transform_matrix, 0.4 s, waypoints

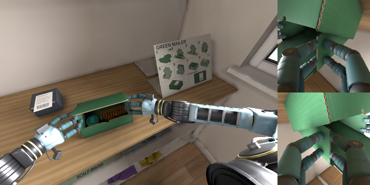R 456 -107 119, 68 70 -25, -65 72 24, 4, tips 18 -8 131, 19 12 133, -19 12 132, -19 -8 130. L 457 112 119, 68 -69 -25, 65 72 -25, 4, tips 18 7 131, 19 -13 132, -19 -13 132, -19 8 130. Base. Camera 127 -29 515, 66 -26 -70, -36 -93 0
right matrix: -0.341 -0.654 0.675 0.456 -0.003 0.719 0.695 -0.107 -0.940 0.235 -0.247 0.119; gripper: 0.004; thumb: 0.018 -0.008 0.131; index: 0.019 0.012 0.133; middle: -0.019 0.012 0.132; ring: -0.019 -0.008 0.130
left matrix: -0.350 0.646 0.678 0.457 -0.008 0.722 -0.692 0.112 -0.937 -0.248 -0.247 0.119; gripper: 0.004; thumb: 0.018 0.007 0.131; index: 0.019 -0.013 0.132; middle: -0.019 -0.013 0.132; ring: -0.019 0.008 0.130
base: 0.000 0.000 0.000

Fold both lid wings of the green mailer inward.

right matrix: -0.312 -0.675 0.668 0.455 0.000 0.703 0.711 -0.104 -0.950 0.222 -0.219 0.113; gripper: 0.000; thumb: 0.018 0.003 0.127; index: 0.019 -0.006 0.125; middle: -0.019 -0.005 0.125; ring: -0.019 0.006 0.125
left matrix: -0.321 0.671 0.668 0.457 0.000 0.705 -0.709 0.110 -0.947 -0.227 -0.226 0.113; gripper: 0.000; thumb: 0.018 -0.002 0.127; index: 0.019 0.003 0.124; middle: -0.019 0.002 0.125; ring: -0.019 -0.005 0.124
